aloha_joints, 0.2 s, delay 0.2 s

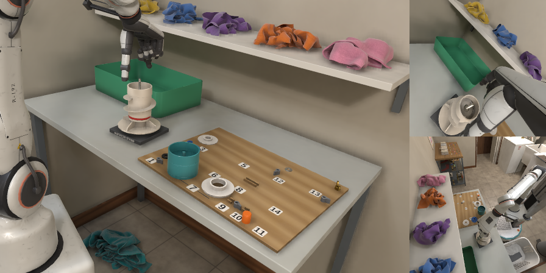R joints -39 1 98 -16 51 -9, 516 381 233, 1 0 -100, 81 58 1, 100, tips 21 -16 175, 22 149 176, 8 62 106, -14 57 94, -31 54 88. Torso joints 373. Base. Camera 19 -666 572, 54 71 -44, 82 -57 8
[-0.673, 0.015, 1.706, -0.282, 0.890, -0.165, 0.73, 0.021, -0.016, 0.175, 0.022, 0.149, 0.176, 0.008, 0.062, 0.106, -0.014, 0.057, 0.094, -0.031, 0.054, 0.088, 0.373, 0.000, 0.000, 0.000]

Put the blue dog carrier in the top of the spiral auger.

[-0.657, 0.010, 1.712, -0.267, 0.890, -0.187, 0.57, 0.021, 0.000, 0.177, 0.022, 0.132, 0.178, 0.008, 0.062, 0.106, -0.015, 0.057, 0.095, -0.029, 0.055, 0.084, 0.373, 0.000, 0.000, 0.000]
